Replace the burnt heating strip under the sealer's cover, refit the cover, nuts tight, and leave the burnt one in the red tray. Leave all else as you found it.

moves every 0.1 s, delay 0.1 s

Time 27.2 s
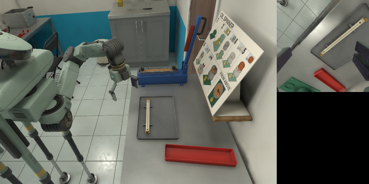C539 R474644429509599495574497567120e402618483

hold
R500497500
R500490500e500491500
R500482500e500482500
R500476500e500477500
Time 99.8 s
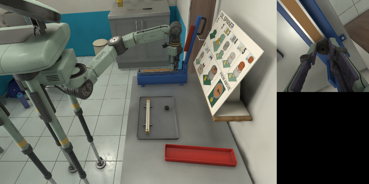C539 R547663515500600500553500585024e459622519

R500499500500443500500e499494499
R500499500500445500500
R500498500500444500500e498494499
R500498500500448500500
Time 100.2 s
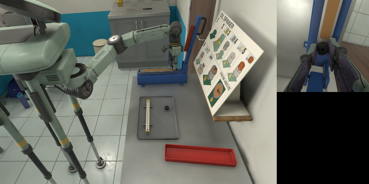C539 R547663515500600500474500596024e459620518

R500498500500466500500
hold
R500500500500498500500
hold
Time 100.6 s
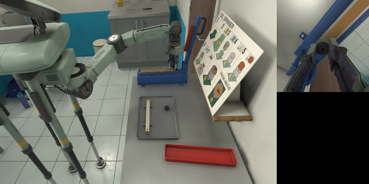C539 R547662515500600500438500578024e459619518

hold
R500492500
R498484500e499490497
R490480498e492487500
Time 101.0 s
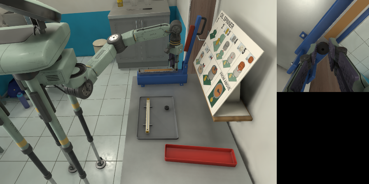C539 R547660515500600500437500578024e459619518

R480481495e482489506
R470489489500501499500e471493513
R466498483500503499500e465497515
R474504480503508496500
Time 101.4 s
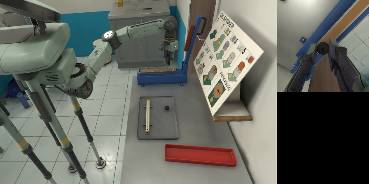C539 R537654512502600501438500579024e451614521

R488505479505513493500
R496506477505515492500
R499507475505515492500
R499509473506516492500e490503504
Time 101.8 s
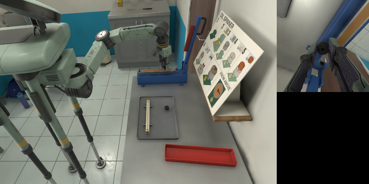C539 R532656503513599507454500589024e441615525

R499509473505517493500e493503503
R499509476504517497500e499504502
R499509476502517500500e505505500
R500510475502518502500
